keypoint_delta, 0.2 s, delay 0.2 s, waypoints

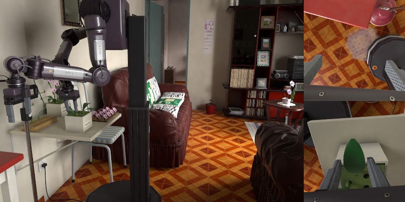R -483 389 1406, 6 99 15, -98 3 19, 43. L -544 289 956, 0 100 0, 4 0 100, 110. Base. Camera 542, 0 23 97, 100 0 0

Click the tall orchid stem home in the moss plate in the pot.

R500501501507499499495500501 L500500501500500499500500499 B500500500
